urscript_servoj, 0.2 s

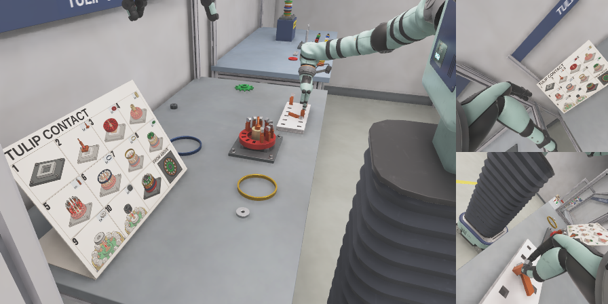R joints 18 63 -22 49 142 -107 -86, 337 -528 66, 2 3 -100, 0 100 3, 0, tips 13 31 104, 13 48 105, 5 37 59. L joints 91 82 -58 110 116 -106 91, 466 276 500, 0 0 -100, -99 -14 0, 81, tips 13 10 103, 18 -89 104, 3 -89 105. Torso joints 400. Base. Camera 266 684 563, 25 -82 -51, -95 -30 1
servoj([0.3165, 1.0926, -0.3845, 0.8493, 2.4806, -1.8750, -1.5068]) # right
rq_move(255) # right
set_thumb([0.013, 0.031, 0.104]) # right
set_index([0.013, 0.048, 0.105]) # right
set_middle([0.005, 0.037, 0.059]) # right
servoj([1.5856, 1.4272, -1.0050, 1.9224, 2.0186, -1.8525, 1.5918]) # left
rq_move(0) # left
set_thumb([0.013, 0.010, 0.103]) # left
set_index([0.018, -0.089, 0.104]) # left
set_middle([0.003, -0.089, 0.105]) # left
set_torso([0.400])
set_base([0.000, 0.000, 0.0000])

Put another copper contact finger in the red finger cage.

servoj([0.3064, 1.1088, -0.3796, 0.8773, 2.4915, -1.8761, -1.4895]) # right
set_thumb([0.014, 0.039, 0.101]) # right
set_index([0.014, 0.040, 0.102]) # right
set_middle([0.005, 0.037, 0.057]) # right
servoj([1.5857, 1.4281, -1.0047, 1.9236, 2.0190, -1.8524, 1.5921]) # left
set_base([0.000, 0.000, -0.0002])
